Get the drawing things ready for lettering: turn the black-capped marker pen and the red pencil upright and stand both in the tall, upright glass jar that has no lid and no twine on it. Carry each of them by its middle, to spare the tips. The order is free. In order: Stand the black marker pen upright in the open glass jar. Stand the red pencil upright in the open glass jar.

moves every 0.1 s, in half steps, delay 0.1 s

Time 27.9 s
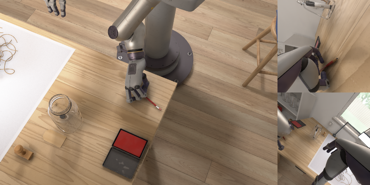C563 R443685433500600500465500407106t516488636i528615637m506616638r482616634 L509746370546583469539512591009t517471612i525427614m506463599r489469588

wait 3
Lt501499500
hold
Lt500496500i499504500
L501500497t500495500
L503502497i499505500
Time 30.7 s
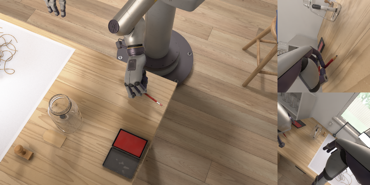C563 R443685433500600500465500406106t516488636i528615637m505616638r482616634 L509739369546583469538513591000t517460614i524443614m506466589r489471579

L459418487500484526500
L445422483503480532500
L436430478503478536500
L431438476501478539500
L428442475502478540500t500498498
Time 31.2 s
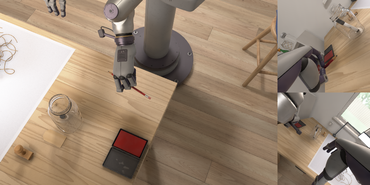C563 R443685433500600500465500407106t516488636i528615637m506616638r482616634 L494717365525594477516519597000t517460614i524443614m505466589r489471578

L425444474503480542500m500501499r500500499
L427448473501480543500t500497497m500501498r500500498
L427446473501480543500i500503498m500501497r500500497
L427446473501482543500m500500496r500500496
L427446473501484543500m500500496
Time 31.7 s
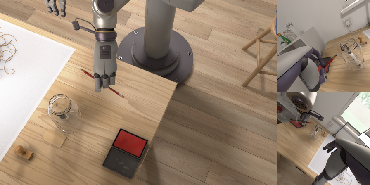C563 R443685433500600500465500407106t516488636i528615637m506616638r482616634 L472702358491598481489518598000t517459613i524442614m506468586r489471576

L430446474501486543500r500500497
L430444474502486545500
L434442474502486545500
L436442473503486547500
L439444474503486547500
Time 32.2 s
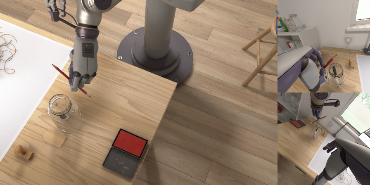C563 R443685433500600500465500407106t516488636i528615637m505616638r482616634 L454688352459589480472508596000t517459613i524442614m505467583r489471572

L446454476501488543500
L454468479501490537500
L467488484502492530500
L481506491501494517500
L493514494499498507500i500503499m500500499
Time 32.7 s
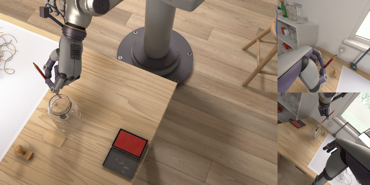C563 R443685433500600500465500407106t516488636i528615637m506616638r482616634 L438677346431569476461492592000t517459613i524442614m505467583r489471572

L497510499499500503500t499499498i500502499m500500501r500500501
Lm500500503r500500503
Lm500500504r500500504
Lm500500504r500500504
L502504499
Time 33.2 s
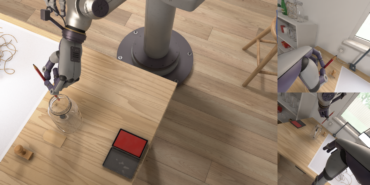C563 R443685433500600500465500407106t516488636i528615637m506616638r482616634 L438679345430567476460492591000t517459613i524442614m506468586r489471576

L505514496
L508528494
L515548494
L518562492
L518568490501498502500
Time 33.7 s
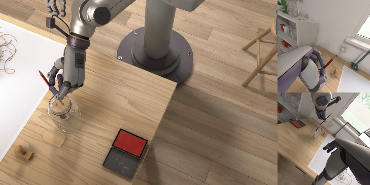C563 R443685433500600500465500407106t516488636i528615637m505616638r482616634 L440687344430567476460492591000t517459613i524442614m506468588r489471577

L516566491
L512558493500500500500
L510546493
L507530497
L504516498
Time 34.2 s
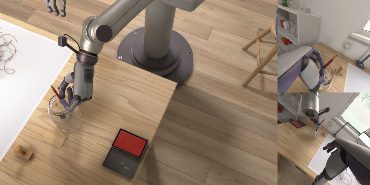C563 R443685433500600500465500407106t516488636i528615637m506616638r482616634 L444702342430567476460491591000t517459613i524442614m505468588r489471577

hold
hold
hold
L500498500t500499499i500501500r500500501
Li500501500r500500501
L500498500t500501500i500499500r500500499
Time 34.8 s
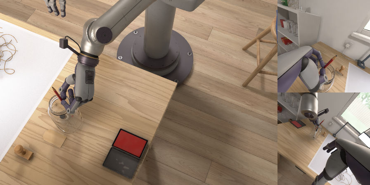C563 R443685433500600500465500407106t516488636i528615637m506616638r482616634 L444703342430567476460491591000t517459613i524442614m506468588r489471578

Lt500502501i500498500r500500499
Lt500503501i500497500
L500498500t500504500i500495500m500500501r500500501
L500486500t500508499i501490500m500498506r500499506
L502468504t500510501i501486500m500497508r500499508
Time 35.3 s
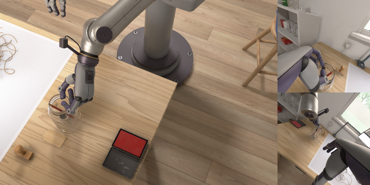C563 R443685433500600500465500407106t516488636i528615637m506616638r482616634 L444702342430567476460491591000t517464614i524437614m505467588r489471578

L508444509t500511503i501484500m500497507r500498508
L518424516t500515509i501483507m500498505
L537418530t500516515i501484516r500499503
L551422541t500510511
L553442542t499505505
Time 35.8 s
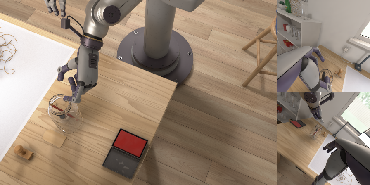C563 R443685433500600500465500406106t516488636i528615637m505616638r482616634 L448687346430567475460491591028t517483624i526414623m506464598r489469587

L546466537m500500501
L535482526t500501500
L521494517
hold
L503500501
